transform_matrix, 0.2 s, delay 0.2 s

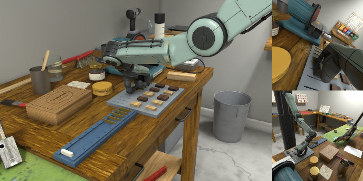R 723 -170 10, 8 -14 -99, -9 -99 13, 0, tips 22 46 128, 25 66 130, 8 53 89, -13 48 79. Base. Camera 151 649 463, 52 -75 -41, -83 -56 -2
matrix: 0.993 -0.087 0.078 0.723 -0.076 -0.987 -0.140 -0.170 0.089 0.133 -0.987 0.010; gripper: 0.000; thumb: 0.022 0.046 0.128; index: 0.025 0.066 0.130; middle: 0.008 0.053 0.089; ring: -0.013 0.048 0.079
base: 0.000 0.000 0.000

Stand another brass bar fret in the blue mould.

matrix: 0.994 -0.086 0.073 0.722 -0.076 -0.988 -0.137 -0.171 0.084 0.131 -0.988 0.005; thumb: 0.023 0.048 0.127; index: 0.025 0.061 0.129
